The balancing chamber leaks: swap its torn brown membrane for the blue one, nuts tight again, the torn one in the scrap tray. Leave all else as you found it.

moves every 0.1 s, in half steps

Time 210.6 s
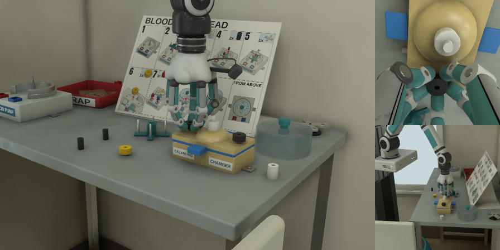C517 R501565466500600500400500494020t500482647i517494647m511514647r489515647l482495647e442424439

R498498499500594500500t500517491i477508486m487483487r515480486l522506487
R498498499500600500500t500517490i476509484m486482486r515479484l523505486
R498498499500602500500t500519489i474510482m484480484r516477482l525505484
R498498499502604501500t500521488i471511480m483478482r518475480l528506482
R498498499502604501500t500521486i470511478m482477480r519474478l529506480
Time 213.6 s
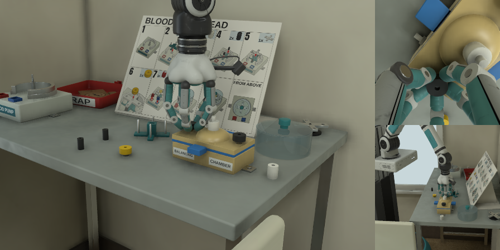C517 R502565466500600500422500438019t500483647i517494647m510514646r489514647l483495646e442424439

Ri501500500m500501500r499500500l499500500
Rr499500500
Rt500500499m500501499r500500499l500500499
Rt500499499i501500499m500501499r500501499l499499499
Rt500495499i505498499m503504499r497505499l495498499
Rt500494500i507498499m504505500r497505499l494497500
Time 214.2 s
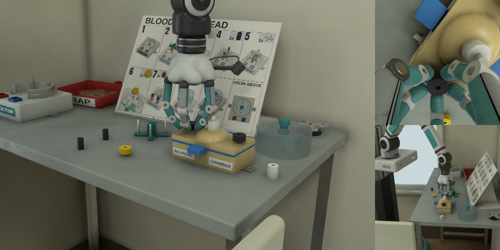C517 R501565467500600500420500440026t500479646i519494647m512517646r487517647l480494646e442424439

R499498497t500496500i507498499m503504500l496498500
Ri507498500m501502501r500501500l499499501
R503494495502490501500i507498500
R503488495502476501500i507498501
R503488495500448500500i507498502
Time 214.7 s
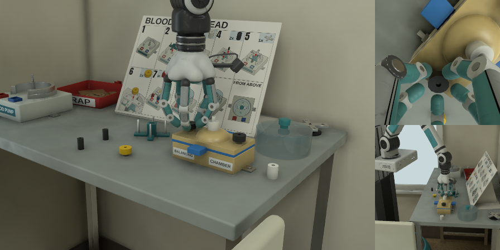C517 R501564467500600500425500434034t500475646i522492645m515521647r485520647l476492647e442424439

R502494497500418500500
R499498497502400501500
R499498497502396501500i498501500
R499498497500396500500i496501500
R498498499500396500500
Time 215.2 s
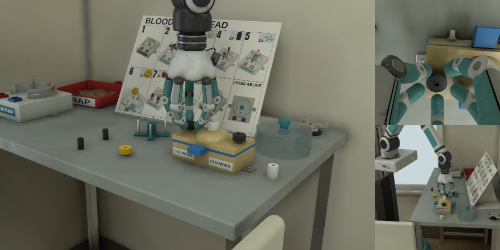C517 R501564466500600500515500401034t500475646i526492647m513521647r485520647l476492647e441423438

R498498499500396500500
R501498498500396500500m503500500
R501500498500396500500
R498500499500396500500
R498498499500396500500
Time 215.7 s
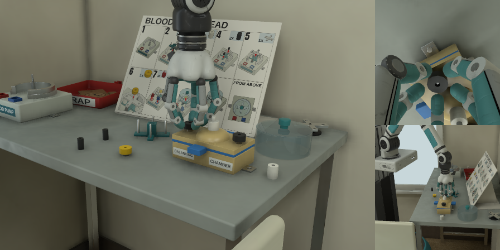C517 R501564466500600500591500458034t500475646i524492647m515520646r485520647l476492647e441423439

R498498499500394500500
R499498497500394500500
R499498497500396500500
R501498498500396500500r500502501
R499498497500396500500
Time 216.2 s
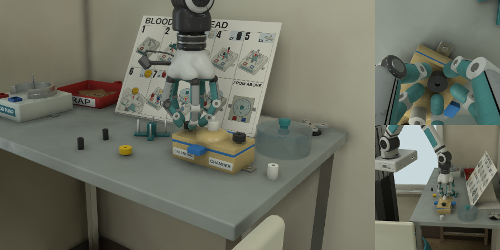C517 R502564466500600500585500553034t500475646i524492647m515520646r486520647l476492647e441423439

R498498499500396500500
R498498499500396500500
R498500499500396500500
R499500497500396500500
R501498498500396500500
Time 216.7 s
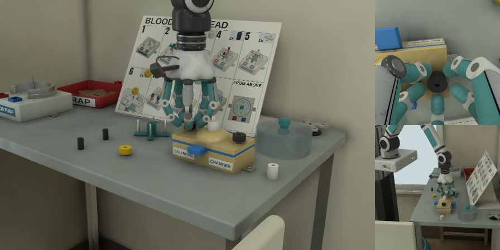C517 R501564466500600500502500600034t500475646i524492647m515520646r486520647l477492647e441423439

R499498497498396499500
R498498499498396499500
R498498499500396500500
R499498497500396500500
R499498497500396500500
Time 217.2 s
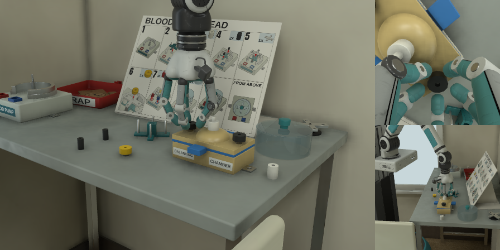C517 R502564466500600500418500557034t500475646i524492647m515520646r486520647l477492647e441423439

R498498499500396500500
R498500499500396500500
R498502499500412500500
R499508497500440500500i499501500r501499500l500501500
R499508497500468500500t500503501i496502500m498497501r503496500l504502500
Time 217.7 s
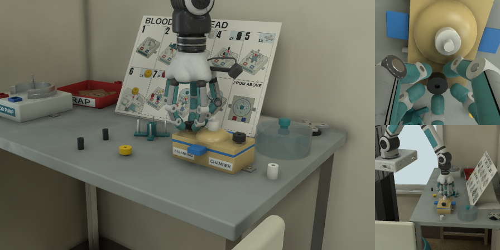C517 R501565466500600500401500483033t500475646i524492647m515520646r486520647l477492647e442424439

Rt500504501i495502500r503495500l505502500
R498498499501498498500t500505500i495502500m497496500r503495500l505502500
Rt500506500i494502500m496495500r504495500l505502500
Rt500506500i494502500m496495500r502497500l506502500
Rt500500499i499500499m498497499r501499499l501500499
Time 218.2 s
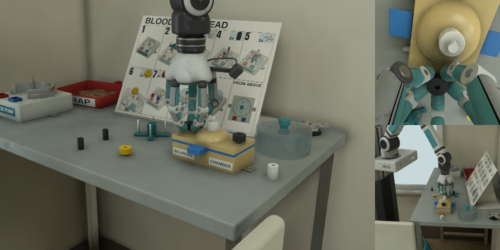C517 R501565466501600500402501481023t500480648i518494648m512516648r489516648l482494648e442424439

Rt500511494i485505491m491487491r510485490l515505491
R499500497500526500500t500521487i473509480m483477480r518475479l528509480
R499498497500568500500t500527482i466511472m479471472r522469471l535512472
R499496497502594501500i467511473m480472474r521470472l534511473
R499496497502600501500i467511474r520470473
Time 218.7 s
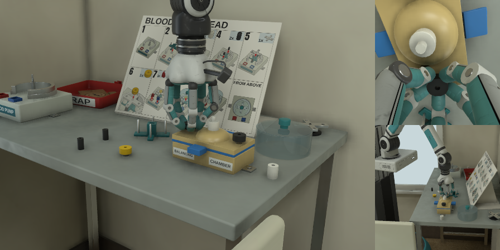C517 R501565466500600500406500533019t500482646i516495646m510515646r491515647l484495646e442424439

R499496497500600500500t500525483r519470473l533511474
R499496497500602500500
R499496497500602500500
R499496497500602500500
R498496499500600500500m482471474
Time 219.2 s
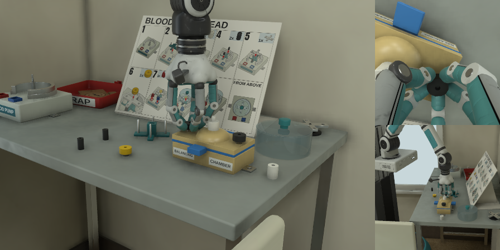C517 R501566466500600500473500596019t500482646i517495646m509515646r491514647l484494646e442424439

R498496499500600500500
R499496497500602500500
R499496497502602501500r519469473l532512474
R499496497502602501500
R498496499500602500500
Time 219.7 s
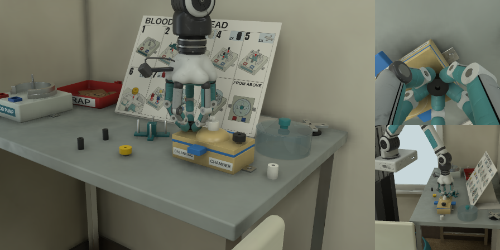C517 R502566466500600500556500583019t500482646i517495646m510515646r491514647l484494646e442424439

R498496499500604500500
R498496499500606500500
R498496499500604500500
R498496499500594500500m483470474l532513474
R498496499501582498500
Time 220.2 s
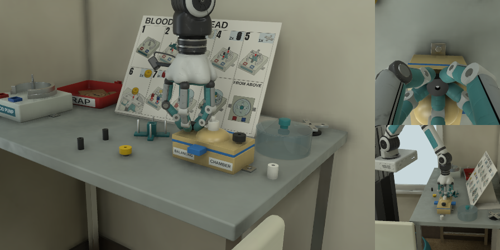C517 R501566466500600499600500494019t500482646i517495646m510515646r491514647l484495646e442424439

R498496499501578498500
R498496499502576501500
R499496497502576501500r517468473l533511474
R499496497500576500500i468514475m480472474l533508474
R498496499500576500500t500524484i470517475m478475475r512466473l534504474
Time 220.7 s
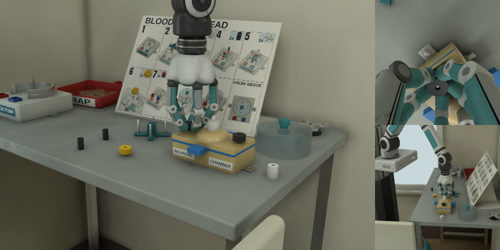C517 R501566466499600500571500429019t500483646i515490646m514511646r496517646l483500646e443424439

R498496499501576498500t500519489i476518482m480481482r506469481l528500482
R498496499501576498500i478518483m480482483r505470482l527499483
R498496499500576500500t500521487i474519479m478480479r507467478l531500479
R498496499500576500500t500524484i471519475m478476476r510465473l534503475
R498496499500576500500t500525483i470519474m478475475r512465472l536504473
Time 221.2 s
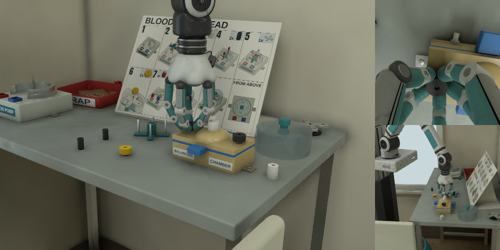C517 R502566466500600500514500401019t500482646i515492646m511513646r492515647l483496646e442424439

R498496499500576500500
R498496499500576500500
R498496499501576498500t500522486i473519478m480478479r510466476l533502477
R498496499501576498500t500525483i471520474m478475475r511464471l536503473
R498496499500576500500l536502473
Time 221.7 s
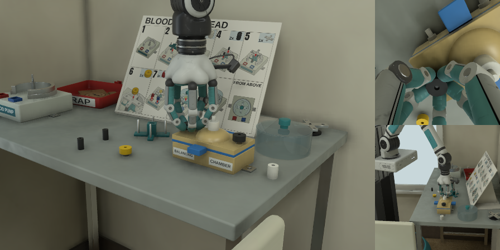C517 R501566466500600500445500416019t500482646i515492646m511512646r492515647l483496646e442424439

R498496499500572500500m478476475
R498496499500544500500i471521474m477476475r510463471
R498496499500516500500
Ri471522474l536501473
hold
Rt500519488i475516480m483481483r510469478l528504481
Rt500507497i492506495m493493495r504489495l511500495
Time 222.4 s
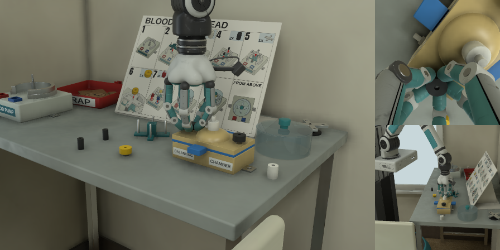C517 R501566466500600500421500439019t500482646i515492646m512512646r492515647l483496646e442424439

Rt500499500i501500500m500501500r499500500l500499500
Rr499500500l500499500
Rt500500499m500500499r499500499l500499499
Rt500500499i500501499m500500499r499500499l500499499
R498494499t500498499i502500499m501502499r498501499l498499499
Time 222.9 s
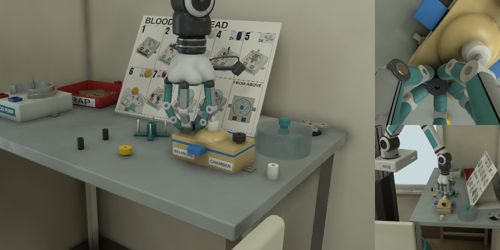C517 R501565466500600500420500439024t500480646i517491646m513514646r492518647l481496646e442424439

R498476499t500494500i507500500m503506500r493505500l494497500
R499454497501500498500t500497500i505502500m500504500r495502500l498498500
R496442495505500492500t500496500i506501500m501505500r495503500l496497500
R490436493507500486500t500494500i506499500m503506500r496504500l495497500
R486434493508500481500t500491501i508498501m505508501r494506500l491497501
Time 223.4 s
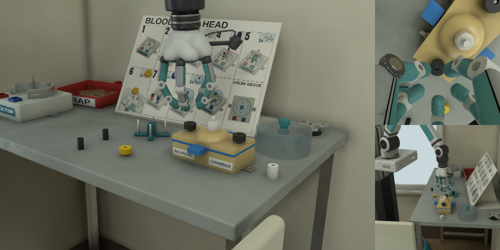C517 R500552466508600504421508440039t500472646i526491646m516521646r485523647l474492646e433417435

R480432490510500478500t500489501i510497501m506509501r493508500l490496501
R471422486513500473500t500489500i511497500m507510500r493509500l489496500
R463416480514500471500t500489500i512497500m507510500r493509500l489496500
R464430481511500479500t500489500i512496500m507510500r493510500l488496500
R475454486506500487500t500489500i512496500m507510500r493510500l488496500
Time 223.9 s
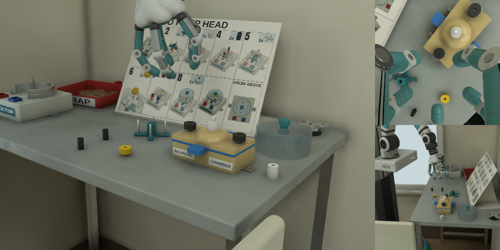C517 R493532462530594514425533442073t500454647i542486647m526536647r474536647l458486647e408405423

R490478493t500489500i511496500m507509500r493510500l489496500
Rt500489500i511496500m507509500r493509500l489496500
R501500498t500489500i511496500m507510500r493509500l489496500
Rt500489500i511496500m507510500r493510500l489496500
Rt500489500i511497500m507510500r493510500l489497500
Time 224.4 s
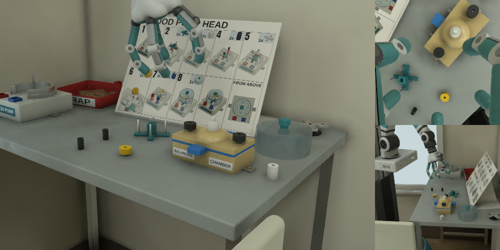C517 R492531462531594514426533442108t500437647i558481647m536550647r464550647l442481647e404404421

Rt500489500i511497500m507509500r493510500l489497500
Rt500489500i511497500m507509500r493509500l489497500
Rt500489500i511496500m507509500r493509500l489496500
Rt500489500i511496500m507510500r493509500l489496500
Rt500489500i511496500m507510500r493509500l489496500
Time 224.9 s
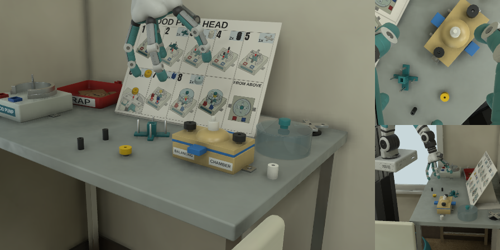C517 R492531462531594514426533442144t500419647i575475647m547564647r453564647l425475647e404404421

Rt500490499i510497499m506508499r494508499l490497499
Rt500495499
Rt500498500m501502500
hold
hold
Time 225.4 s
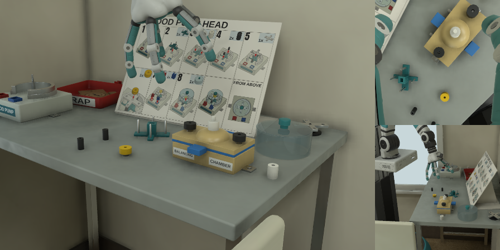C517 R492531462531594514426533442158t500412647i583473646m552571646r449570646l417473646e404404421

Rr500501500
hold
hold
hold
hold
